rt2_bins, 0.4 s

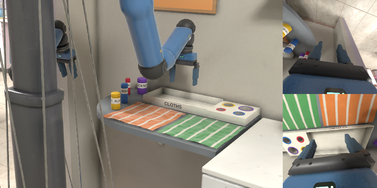R 544 -194 138, 0 0 -100, 0 100 0, 94. L 377 289 135, 31 1 -95, 0 100 0, 48. Base. Camera -937 -847 569, 83 48 -29, 50 -86 1

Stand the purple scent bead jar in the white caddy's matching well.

0 128 128 128 128 128 128 0 128 128 128 128 128 128 124 148 134 128
